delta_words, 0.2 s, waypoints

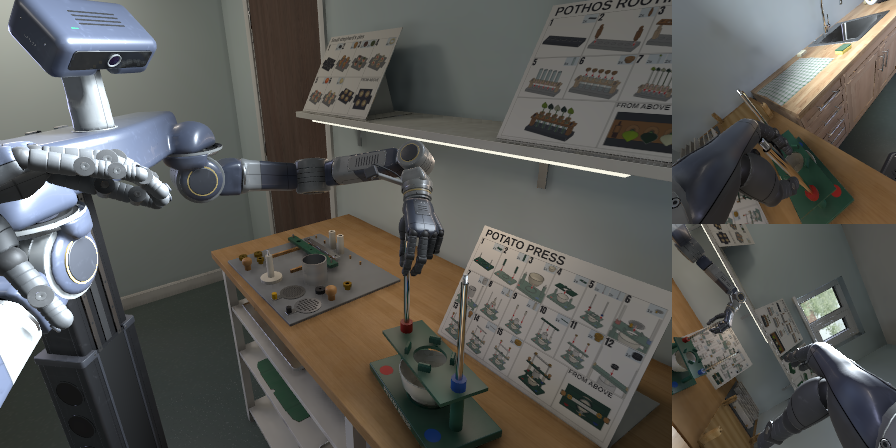R -194 136 310, 70 71 11, 49 -58 66, 96, tips 15 -12 123, 21 106 124, 4 106 125, -13 107 122, -28 104 102. L 123 402 772, -20 97 -12, -14 10 99, 30, tips 15 -24 124, 24 -69 126, 6 -69 125, -10 -40 66, -21 -39 59. Base. Camera 675, -2 37 93, 100 6 0

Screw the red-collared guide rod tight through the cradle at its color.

R right 0 L down 6 away 2 tipnear 2 ccw 22 tipleft 7 open 4t500501500i500497500m500497500r500500500l500500500 B500500500
